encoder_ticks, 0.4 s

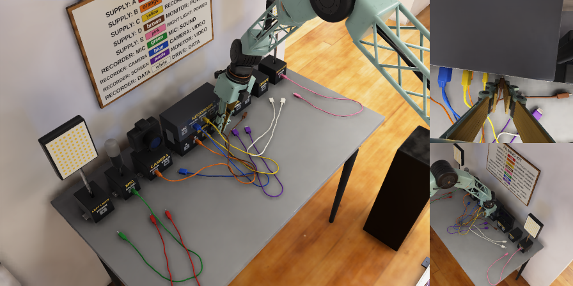R joints 8 61 80 28 34 -30, 997 -49 57, 17 24 -96, 0 -97 -24, 12. Torso joints 221. Base. Camera 211 726 1168, 49 -46 -74, -72 -69 -4
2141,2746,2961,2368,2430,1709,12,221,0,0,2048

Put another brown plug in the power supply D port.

2141,2748,2957,2370,2428,1708,0,221,0,0,2048
